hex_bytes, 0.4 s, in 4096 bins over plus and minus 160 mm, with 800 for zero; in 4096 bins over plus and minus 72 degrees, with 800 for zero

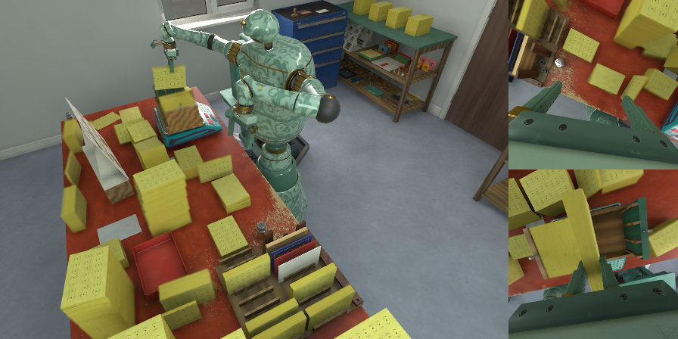R -502 759 1672, -13 99 -5, -40 0 92, 24. L -89 743 977, -19 97 -15, -63 0 78, 110. Base. Camera 1156, -3 68 73, 100 4 0

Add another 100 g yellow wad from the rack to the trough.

78F8B9B97800800800CD7800800800800800800000800800800
